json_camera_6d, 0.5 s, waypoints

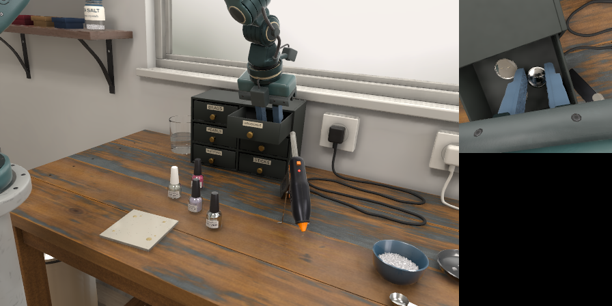R 90 -61 812, 15 76 63, 87 20 -45, 24. Camera 368, 4 -94 -35
{"arm": {"position": [0.090, -0.061, 0.812], "rotation": [0.467, -0.616, 0.635, 0.872, 0.201, -0.446], "gripper": 0.024}}

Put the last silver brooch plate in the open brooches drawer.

{"arm": {"position": [0.080, -0.135, 0.771], "rotation": [0.467, -0.617, 0.633, 0.872, 0.202, -0.446], "gripper": 0.064}}
